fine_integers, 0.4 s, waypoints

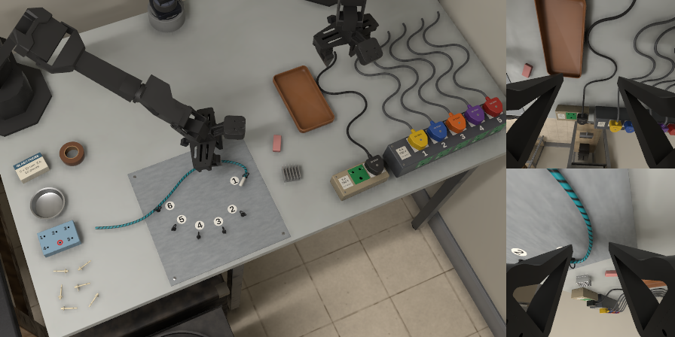R 463 -66 42, 18 36 -92, -88 48 1, 44. L 415 276 167, 8 0 -100, 0 100 0, 66. Camera 1040 -347 1359, -35 23 -91, 46 88 5
46266,-6617,4161,-14171,23860,3116,4360,41454,27607,16705,69,30615,-27,6578

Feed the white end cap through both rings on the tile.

46078,-7166,1791,-14904,23429,3184,2410,41461,27602,16709,83,30539,-130,6578
